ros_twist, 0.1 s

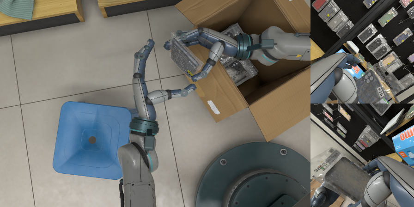R 601 -14 527, 0 100 -3, 100 0 0, 88, tips 15 -3 122, 21 99 120, 4 101 123, -12 100 120, -29 96 101. L 602 24 581, 6 -100 -1, -100 -6 1, 93, tips 15 20 116, 21 -113 113, 4 -115 117, -13 -116 114, -28 -111 91. Camera 510 144 1189, 8 -6 -100, -62 -78 0

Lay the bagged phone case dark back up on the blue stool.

right_twist: {linear: {x: -0.002, y: 0.020, z: -0.001}, angular: {x: 0.07, y: 0.08, z: 0.04}}
right_gripper: {position: 0.073}
right_thumb: {thumb_x: 0.000, thumb_y: 0.000, thumb_z: 0.000}
right_index: {index_x: 0.000, index_y: 0.000, index_z: 0.000}
right_middle: {middle_x: 0.000, middle_y: 0.000, middle_z: 0.000}
right_ring: {ring_x: 0.000, ring_y: 0.000, ring_z: 0.000}
right_little: {little_x: 0.000, little_y: 0.000, little_z: 0.000}
left_twist: {linear: {x: 0.002, y: -0.069, z: -0.002}, angular: {x: 0.00, y: 0.00, z: 0.00}}
left_gripper: {position: 0.093}
left_thumb: {thumb_x: 0.000, thumb_y: 0.000, thumb_z: 0.000}
left_index: {index_x: 0.000, index_y: 0.000, index_z: 0.000}
left_middle: {middle_x: 0.000, middle_y: 0.000, middle_z: 0.000}
left_ring: {ring_x: 0.000, ring_y: 0.000, ring_z: 0.000}
left_little: {little_x: 0.000, little_y: 0.000, little_z: 0.000}
